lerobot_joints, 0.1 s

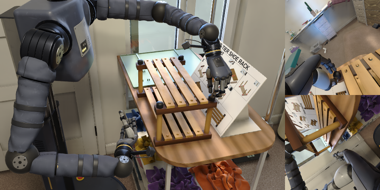R joints -14 32 -14 99 119 -79 55, 290 -98 129, -30 77 56, 24 63 -74, 96, tips 15 -12 123, 21 106 124, 4 106 125, -13 107 122, -28 104 102. L joints 82 19 -85 75 89 -54 -12, 611 -25 219, 0 1 -100, -43 90 1, 17, tips 15 -31 124, 24 -63 125, 6 -63 125, -10 -41 66, -21 -39 60. Torso joints 816. Base. Camera 461 -967 806, -11 83 -55, 99 12 -1
{"right_j1.pos": -13.9, "right_j2.pos": 31.5, "right_j3.pos": -13.7, "right_j4.pos": 98.9, "right_j5.pos": 119.4, "right_j6.pos": -79.0, "right_j7.pos": 54.9, "right_grip.pos": 100, "right_thumb_x.pos": 15.0, "right_thumb_y.pos": -12.1, "right_thumb_z.pos": 123.0, "right_index_x.pos": 21.1, "right_index_y.pos": 105.7, "right_index_z.pos": 124.2, "right_middle_x.pos": 4.0, "right_middle_y.pos": 106.4, "right_middle_z.pos": 125.3, "right_ring_x.pos": -12.5, "right_ring_y.pos": 106.7, "right_ring_z.pos": 121.6, "right_little_x.pos": -28.2, "right_little_y.pos": 104.4, "right_little_z.pos": 102.2, "left_j1.pos": 82.2, "left_j2.pos": 19.4, "left_j3.pos": -85.0, "left_j4.pos": 74.6, "left_j5.pos": 89.2, "left_j6.pos": -54.4, "left_j7.pos": -11.9, "left_grip.pos": 18, "left_thumb_x.pos": 15.1, "left_thumb_y.pos": -31.0, "left_thumb_z.pos": 124.4, "left_index_x.pos": 23.8, "left_index_y.pos": -63.0, "left_index_z.pos": 125.0, "left_middle_x.pos": 6.2, "left_middle_y.pos": -63.1, "left_middle_z.pos": 125.1, "left_ring_x.pos": -9.6, "left_ring_y.pos": -40.5, "left_ring_z.pos": 65.8, "left_little_x.pos": -21.5, "left_little_y.pos": -39.2, "left_little_z.pos": 59.5, "t1.pos": 816.4, "forward.pos": 0.0, "left.pos": 0.0, "turn_left.pos": 0.0}

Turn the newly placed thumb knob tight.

{"right_j1.pos": -13.8, "right_j2.pos": 31.5, "right_j3.pos": -13.8, "right_j4.pos": 98.9, "right_j5.pos": 119.4, "right_j6.pos": -78.9, "right_j7.pos": 54.9, "right_grip.pos": 100, "right_thumb_x.pos": 14.9, "right_thumb_y.pos": -12.0, "right_thumb_z.pos": 123.1, "right_index_x.pos": 21.1, "right_index_y.pos": 105.6, "right_index_z.pos": 124.3, "right_middle_x.pos": 3.9, "right_middle_y.pos": 106.3, "right_middle_z.pos": 125.3, "right_ring_x.pos": -12.6, "right_ring_y.pos": 106.7, "right_ring_z.pos": 121.6, "right_little_x.pos": -28.2, "right_little_y.pos": 104.3, "right_little_z.pos": 102.2, "left_j1.pos": 82.4, "left_j2.pos": 20.6, "left_j3.pos": -86.6, "left_j4.pos": 82.7, "left_j5.pos": 70.4, "left_j6.pos": -54.6, "left_j7.pos": 20.9, "left_grip.pos": 17, "left_thumb_x.pos": 15.3, "left_thumb_y.pos": -31.2, "left_thumb_z.pos": 124.4, "left_index_x.pos": 23.4, "left_index_y.pos": -62.7, "left_index_z.pos": 125.1, "left_middle_x.pos": 6.2, "left_middle_y.pos": -62.9, "left_middle_z.pos": 125.7, "left_ring_x.pos": -9.7, "left_ring_y.pos": -40.5, "left_ring_z.pos": 65.3, "left_little_x.pos": -21.2, "left_little_y.pos": -39.0, "left_little_z.pos": 59.7, "t1.pos": 816.8, "forward.pos": 0.0, "left.pos": 0.0, "turn_left.pos": 0.0}
